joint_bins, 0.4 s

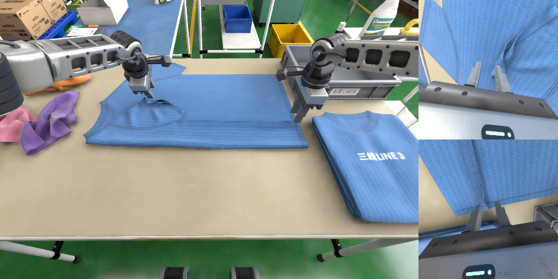R joints 89 37 -113 66 -81 68 -62, 545 -276 48, 0 0 -100, 100 0 0, 30. L joints 82 22 -103 49 -98 54 -57, 661 207 50, 37 0 -93, -93 0 -37, 30. Torso joints 420. Base. Head 0 53. Camera 114 0 485, 60 0 -80, 0 -100 0

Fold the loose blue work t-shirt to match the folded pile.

146 147 128 165 124 139 144 69 145 147 133 150 147 167 118 70 128 128 128 128 128 128
